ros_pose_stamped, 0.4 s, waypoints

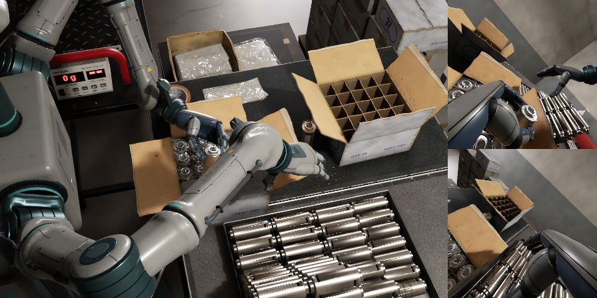R 576 -166 241, 0 0 -100, 98 17 0, 93, tips 15 -10 122, 21 103 119, 4 105 123, -13 105 119, -28 101 98. L 441 -35 195, -5 -99 -12, -98 3 18, 32, tips 15 -20 122, 23 -67 123, 6 -68 123, -8 -29 64, -17 -31 56. Camera 279 -681 1147, 16 56 -81, 96 -28 0
right_pose: {position: {x: 0.5763, y: -0.1661, z: 0.2411}, orientation: {x: 0.643, y: 0.766, z: 0.000, w: 0.000}}
right_gripper: {position: 0.0931}
right_thumb: {thumb_x: 0.0148, thumb_y: -0.0097, thumb_z: 0.1220}
right_index: {index_x: 0.0213, index_y: 0.1034, index_z: 0.1191}
right_middle: {middle_x: 0.0039, middle_y: 0.1051, middle_z: 0.1229}
right_ring: {ring_x: -0.0126, ring_y: 0.1054, ring_z: 0.1195}
right_little: {little_x: -0.0284, little_y: 0.1015, little_z: 0.0984}
left_pose: {position: {x: 0.4408, y: -0.0349, z: 0.1946}, orientation: {x: 0.561, y: -0.494, z: 0.413, w: 0.520}}
left_gripper: {position: 0.0322}
left_thumb: {thumb_x: 0.0149, thumb_y: -0.0200, thumb_z: 0.1218}
left_index: {index_x: 0.0233, index_y: -0.0669, index_z: 0.1230}
left_middle: {middle_x: 0.0061, middle_y: -0.0676, middle_z: 0.1227}
left_ring: {ring_x: -0.0078, ring_y: -0.0290, ring_z: 0.0639}
left_little: {little_x: -0.0170, little_y: -0.0314, little_z: 0.0559}

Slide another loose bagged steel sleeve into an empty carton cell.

right_pose: {position: {x: 0.5758, y: -0.1660, z: 0.2413}, orientation: {x: 0.643, y: 0.766, z: 0.000, w: 0.000}}
left_pose: {position: {x: 0.4344, y: -0.0411, z: 0.1930}, orientation: {x: 0.561, y: -0.491, z: 0.412, w: 0.523}}
left_gripper: {position: 0.0177}
left_thumb: {thumb_x: 0.0179, thumb_y: -0.0420, thumb_z: 0.1158}
left_index: {index_x: 0.0226, index_y: -0.0554, index_z: 0.1197}
left_middle: {middle_x: 0.0059, middle_y: -0.0573, middle_z: 0.1188}
left_ring: {ring_x: -0.0080, ring_y: -0.0293, ring_z: 0.0628}
left_little: {little_x: -0.0164, little_y: -0.0310, little_z: 0.0573}
